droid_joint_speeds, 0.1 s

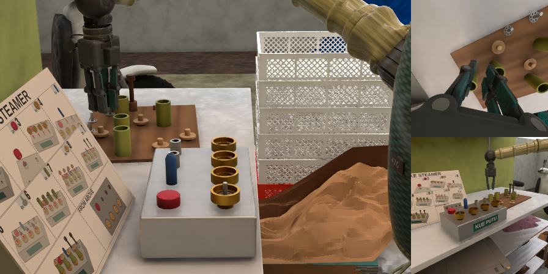R joints 134 53 47 100 -66 -81 83, 735 -368 117, -1 1 -100, -73 -68 0, 22. Torso joints 466. Camera 732 1112 581, -14 -92 -35, -99 16 -2

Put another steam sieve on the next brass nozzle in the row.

[-0.11, 0.11, -0.05, -0.44, -0.08, -0.11, -0.60, 0.80, -0.015]
